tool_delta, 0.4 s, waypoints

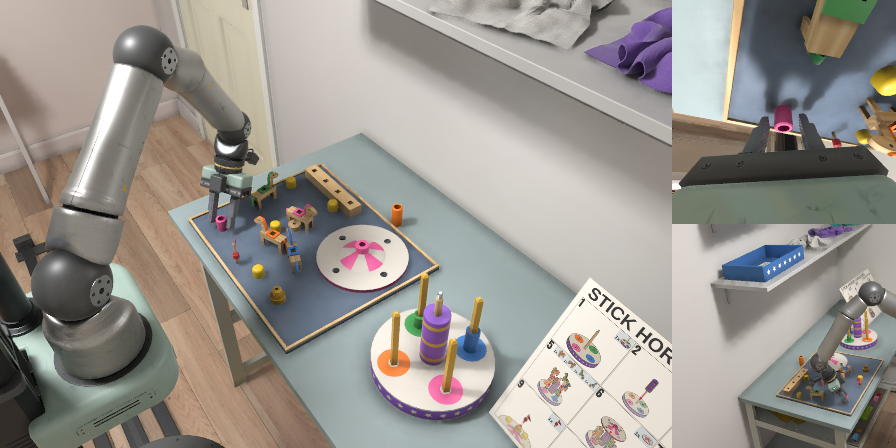R -299 892 1024, -21 88 -42, 90 0 -44, 42. Camera 1708, -2 67 75, 100 3 0

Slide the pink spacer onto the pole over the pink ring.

R502500504500500500500
